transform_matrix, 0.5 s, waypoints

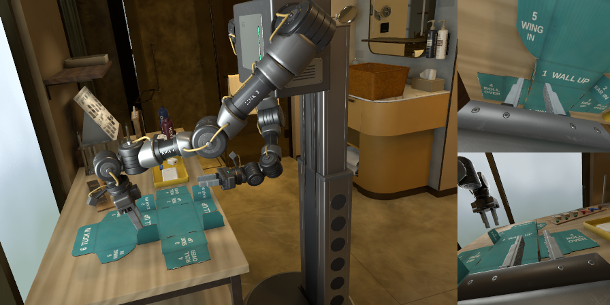R 331 -117 81, 100 -2 5, -2 -100 0, 40. L 571 92 88, -24 -6 -97, -1 -100 6, 40. Base. Camera 501 1094 641, -22 -91 -35, -96 26 -9
right matrix: -0.052 -0.018 0.998 0.331 0.001 -1.000 -0.018 -0.117 0.999 0.000 0.052 0.081; gripper: 0.040
left matrix: 0.970 -0.009 -0.244 0.571 -0.023 -0.998 -0.055 0.092 -0.243 0.059 -0.968 0.088; gripper: 0.040
base: 0.000 0.000 0.000

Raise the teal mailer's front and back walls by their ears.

right matrix: -0.052 -0.018 0.998 0.330 0.001 -1.000 -0.018 -0.117 0.999 0.000 0.052 0.060; gripper: 0.030
left matrix: 0.970 -0.018 -0.241 0.571 -0.030 -0.998 -0.046 0.093 -0.240 0.052 -0.969 0.066; gripper: 0.030
